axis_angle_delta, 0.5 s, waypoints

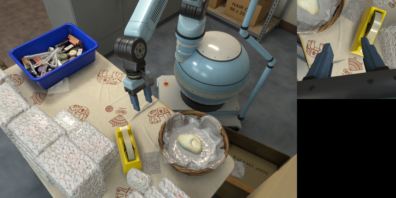R 444 714 275, -17 28 -94, 71 70 8, 52. Camera 428 1258 1003, -1 -61 -79, -100 0 1

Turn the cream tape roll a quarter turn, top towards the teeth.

position: 6.5 7.2 -4.9; rotation: 0.25 0.31 -0.92 29.9
